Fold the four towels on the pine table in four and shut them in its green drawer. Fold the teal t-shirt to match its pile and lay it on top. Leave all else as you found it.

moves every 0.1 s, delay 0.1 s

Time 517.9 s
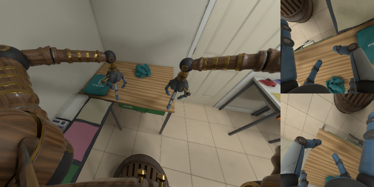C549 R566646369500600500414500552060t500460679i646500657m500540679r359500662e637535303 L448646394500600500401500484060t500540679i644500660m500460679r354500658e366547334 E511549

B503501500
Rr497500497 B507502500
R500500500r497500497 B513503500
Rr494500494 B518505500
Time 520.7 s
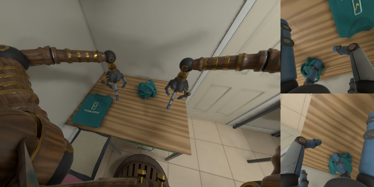C549 R566646369500600500414500552060t500460679i646500657m500540679r360500663e637535303 L448646394500600500401500484060t500540679i644500660m500460679r354500658e366547334 E511549

hold
hold
hold
R495500505501499500500
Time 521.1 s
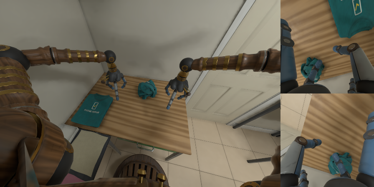C549 R566646370500600500414500552060t500460679i646500657m500540679r360500663e637535304 L448646394500600500401500484060t500540679i644500660m500460679r354500658e367547334 E511549

R489499512502497499500
R482499520503496499500
R477500525504495499500e477506523
R475500527504494499500
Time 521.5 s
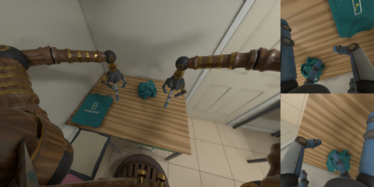C549 R559646378501600504412499547060t500460679i646500657m500540679r360500663e630537310 L448646394500600500401500484060t500540679i644500660m500460679r354500658e366547334 E511549

R475499528504494499500
R475500528504494499500
R476500527505494499500e473506521
R476500527505494499500r494500495
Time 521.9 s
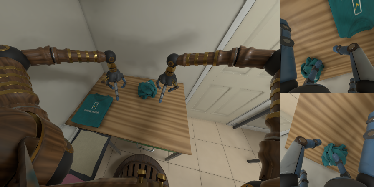C549 R548646391502600509408499538060t500460679i646500657m500540679r360500663e620540319 L448646394500600500401500484060t500540679i644500660m500460679r354500658e367547334 E511549

R476501527505494499500
R477504527506495498500r497500497
R477506527507495498500r497500497
R477508527507495498500e472511516
